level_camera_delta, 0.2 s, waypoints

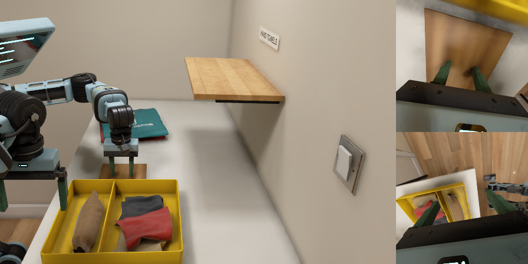R -320 458 631, -1 100 1, -99 0 -10, 110. L -228 637 1082, -1 100 1, -99 -1 -10, 50. Base. Camera 661, 2 40 92, 100 -5 0

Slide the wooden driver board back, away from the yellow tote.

R500500500 L500504500500501500500
